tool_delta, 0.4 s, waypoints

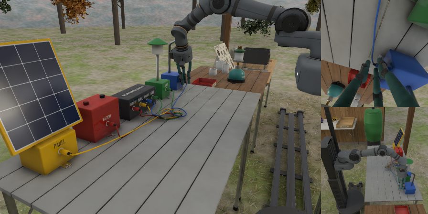R 141 344 1287, 15 94 31, -80 30 -51, 27. Base. Camera 1195, 0 36 93, 100 0 0

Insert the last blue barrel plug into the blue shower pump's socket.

R565447441490506500500 B500500500
